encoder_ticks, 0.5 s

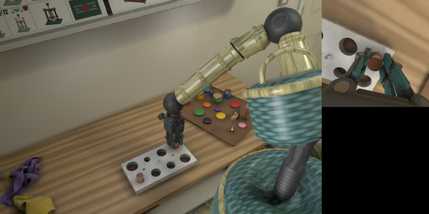R joints 133 9 46 115 -55 -47 56, 599 68 60, 0 1 -100, 30 -95 0, 32. Torso joints 518. Camera -194 346 949, 75 -21 -63, -32 -94 -7
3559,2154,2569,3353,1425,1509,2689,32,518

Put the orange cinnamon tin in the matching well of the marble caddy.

3554,2154,2571,3353,1417,1510,2696,47,518
